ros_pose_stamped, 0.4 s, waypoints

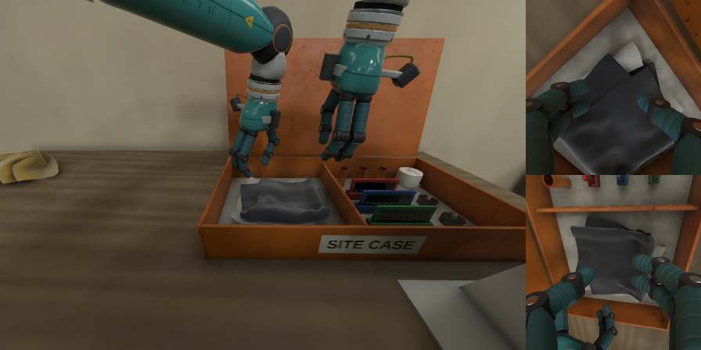R 507 -118 168, 19 8 -98, -98 -1 -20, 39, tips 0 -29 145, 12 28 147, -12 27 146. L 577 17 98, 14 11 -98, 73 -69 3, 50, tips 0 34 146, 12 -33 147, -12 -33 147. Base. Head 0 28. Camera 199 0 270, 88 0 -47, 0 -100 0
right_pose: {position: {x: 0.5074, y: -0.1175, z: 0.1684}, orientation: {x: -0.710, y: 0.696, z: -0.041, w: 0.097}}
right_gripper: {position: 0.0390}
right_thumb: {thumb_x: 0.0000, thumb_y: -0.0285, thumb_z: 0.1454}
right_index: {index_x: 0.0115, index_y: 0.0277, index_z: 0.1466}
right_middle: {middle_x: -0.0115, middle_y: 0.0274, middle_z: 0.1465}
left_pose: {position: {x: 0.5771, y: 0.0172, z: 0.0976}, orientation: {x: -0.914, y: -0.395, z: -0.088, w: 0.024}}
left_gripper: {position: 0.0496}
left_thumb: {thumb_x: 0.0000, thumb_y: 0.0340, thumb_z: 0.1457}
left_index: {index_x: 0.0115, index_y: -0.0327, index_z: 0.1465}
left_middle: {middle_x: -0.0115, middle_y: -0.0327, middle_z: 0.1469}
base: {forward: 0.0000, left: 0.0000, turn_left: 0.000}
head: {pan: 0.001, tilt: 0.489}

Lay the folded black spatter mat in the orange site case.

right_pose: {position: {x: 0.5074, y: -0.1176, z: 0.1686}, orientation: {x: -0.710, y: 0.696, z: -0.041, w: 0.097}}
right_gripper: {position: 0.0393}
right_thumb: {thumb_x: 0.0000, thumb_y: -0.0286, thumb_z: 0.1453}
right_index: {index_x: 0.0115, index_y: 0.0279, index_z: 0.1466}
right_middle: {middle_x: -0.0115, middle_y: 0.0278, middle_z: 0.1464}
left_pose: {position: {x: 0.6046, y: 0.0164, z: 0.0335}, orientation: {x: -0.938, y: -0.329, z: -0.096, w: 0.047}}
left_gripper: {position: 0.0485}
left_thumb: {thumb_x: 0.0000, thumb_y: 0.0341, thumb_z: 0.1457}
left_index: {index_x: 0.0115, index_y: -0.0331, index_z: 0.1465}
left_middle: {middle_x: -0.0115, middle_y: -0.0323, middle_z: 0.1468}
base: {forward: 0.0000, left: 0.0001, turn_left: 0.000}
